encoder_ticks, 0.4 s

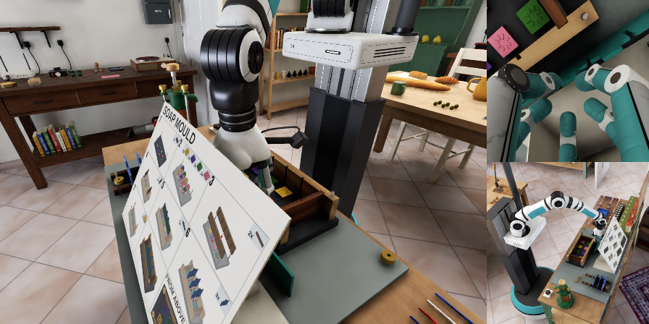R joints -32 59 73 3 52 30, 589 347 139, -9 -1 -100, 100 0 -9, 34, tips 0 -25 147, 24 -8 147, 15 20 147, -14 20 147, -24 -8 147. Torso joints 781. Base. Camera 782 674 441, -43 -74 -52, -86 50 0
1681,2724,2877,2082,2640,2392,34,0,-25,147,24,-8,147,15,20,147,-14,20,147,-24,-8,147,781,0,0,2048

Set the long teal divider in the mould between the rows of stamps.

1681,2746,2868,2082,2626,2393,34,0,-25,147,24,-8,146,15,21,147,-15,21,147,-24,-8,147,781,0,0,2048
